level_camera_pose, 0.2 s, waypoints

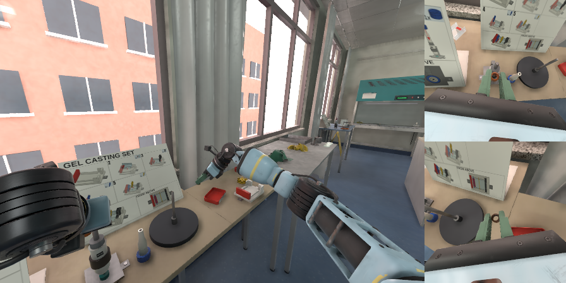R -59 339 641, -69 71 17, 24 0 97, 18. L -273 254 271, -39 69 61, 85 1 53, 18. Base. Camera 1330, 0 24 97, 100 0 0
R485585410431571517524500597018 L432564318461569561585501553018 B500500500

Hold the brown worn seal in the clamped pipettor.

R495596419434571524534500594000 L431567325454566559579500561000
